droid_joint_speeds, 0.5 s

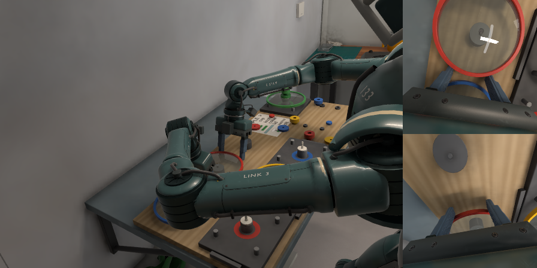R joints 76 29 -83 81 -92 76 -38, 524 -81 895, 0 27 -96, -100 2 1, 70. L joints 79 29 -88 81 -89 73 -39, 525 84 895, 0 -27 -96, -100 -1 0, 70. Torso joints 399. Base. Camera 17 674 1478, 56 -68 -48, -81 -58 -12

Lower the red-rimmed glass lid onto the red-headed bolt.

[0.17, -0.02, 0.07, 0.36, 0.06, 0.17, 0.41, 0.37, 0.16, 0.35, 0.10, 0.51, 0.11, 0.18, 0.18, 0.38, 0.000, 0.000, 0.000, 0.000]
